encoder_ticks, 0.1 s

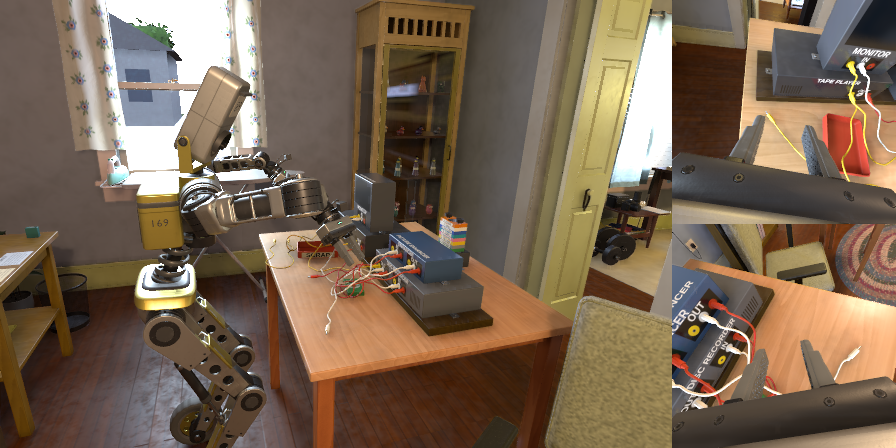R joints 114 46 -116 123 -114 103 130, 440 -290 964, 38 -59 -71, -85 -53 -1, 42. L joints 110 97 -102 123 -99 49 15, 454 366 999, 74 -20 -64, -26 -96 0, 47. Torso joints 350. Base. Camera 27 -1261 1409, 33 89 -31, 94 -34 2
3350,2574,727,3442,751,3225,3524,42,3301,3148,884,3449,917,2604,2223,47,350,0,0,2048

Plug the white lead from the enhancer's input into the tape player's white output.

3367,2580,687,3446,839,3290,3680,45,3301,3147,884,3450,916,2605,2224,47,349,0,0,2048
